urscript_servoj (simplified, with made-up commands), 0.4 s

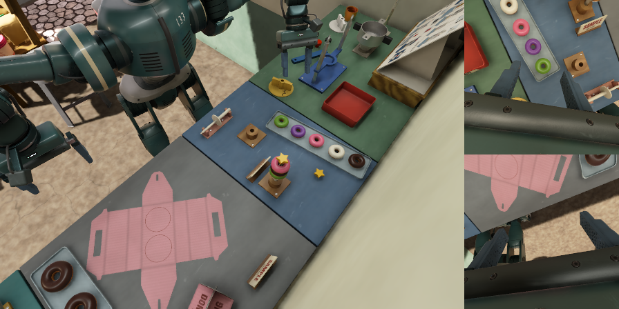R joints -4 113 26 106 -62 103 -155, 347 -404 1116, 0 0 -100, 0 -100 0, 110. L joints 115 84 -94 130 -85 76 22, 400 289 1046, 45 -22 -86, -43 -90 1, 62. Torso joints 347. Base. Camera 778 -269 1627, -40 31 -86, 62 78 0
right: servoj([-0.0683, 1.9650, 0.4525, 1.8491, -1.0763, 1.7956, -2.7003])
right: rq_move(0)
left: servoj([2.0143, 1.4717, -1.6342, 2.2649, -1.4790, 1.3324, 0.3800])
left: rq_move(112)
set_torso([0.347])
set_base([0.000, 0.000, 0.0000])

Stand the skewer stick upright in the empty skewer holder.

right: servoj([0.0000, 1.9063, 0.3633, 1.8710, -1.1008, 1.7569, -2.5882])
left: servoj([2.0141, 1.4722, -1.6345, 2.2650, -1.4787, 1.3320, 0.3776])
set_base([0.000, 0.000, 0.0001])
